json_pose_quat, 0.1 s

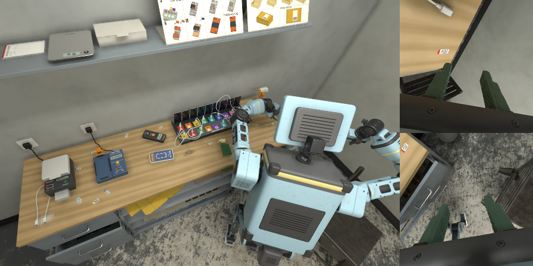R 427 -335 1107, 26 1 -96, -1 -100 -1, 56. L 695 10 942, 22 -70 -68, 63 -42 65, 46. Base. Camera -493 410 2036, 61 10 -78, 25 -97 6
{"right": {"position": [0.427, -0.335, 1.107], "rotation": [0.005, -0.991, 0.006, -0.133], "gripper": 0.056}, "left": {"position": [0.695, 0.010, 0.942], "rotation": [0.399, 0.843, 0.358, -0.038], "gripper": 0.046}, "base": [0.000, 0.000, 0.000]}

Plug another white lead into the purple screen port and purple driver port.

{"right": {"position": [0.428, -0.334, 1.107]}, "left": {"position": [0.701, 0.016, 0.932], "rotation": [0.397, 0.780, 0.476, -0.083], "gripper": 0.048}}
